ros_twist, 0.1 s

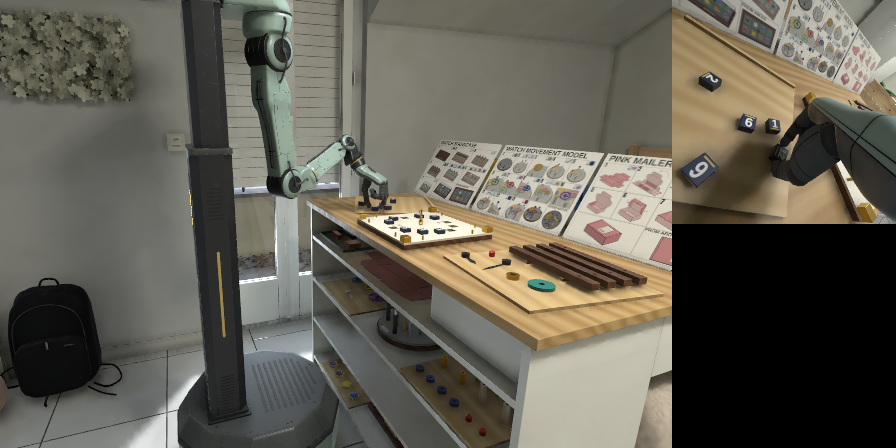R 517 123 34, 0 0 -100, 80 -60 0, 15, tips 19 32 148, 20 81 150, 8 52 89, -14 49 80. Base. Camera -206 -1314 371, 35 90 -25, 93 -36 0

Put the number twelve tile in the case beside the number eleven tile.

twist: {linear: {x: -0.004, y: -0.006, z: -0.004}, angular: {x: 0.00, y: 0.00, z: 0.00}}
gripper: {position: 0.010}
thumb: {thumb_x: 0.000, thumb_y: -0.043, thumb_z: 0.000}
index: {index_x: -0.007, index_y: 0.043, index_z: 0.001}
middle: {middle_x: 0.000, middle_y: 0.000, middle_z: 0.000}
ring: {ring_x: 0.000, ring_y: 0.000, ring_z: -0.011}
cmd_vel: {linear: {x: 0.000, y: 0.000}, angular: {z: 0.00}}
